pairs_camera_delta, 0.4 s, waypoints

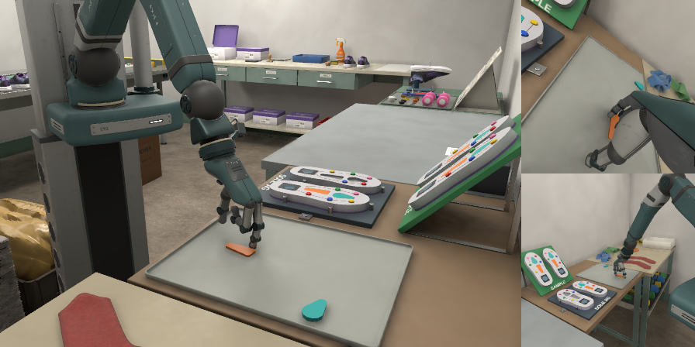R -42 102 784, -13 87 47, 65 43 -62, 50, tips 15 2 125, 15 90 125, 6 43 74. Camera 388, 0 -94 -34

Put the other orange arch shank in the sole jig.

position x=-5 y=+6 z=-17 rotation rx=-0.4 ry=+1.4 rz=+0.3 grip=+1 thumb thumb_x=+0 thumb_y=+0 thumb_z=+0 index index_x=+0 index_y=+1 index_z=+0 middle middle_x=+0 middle_y=+0 middle_z=-1
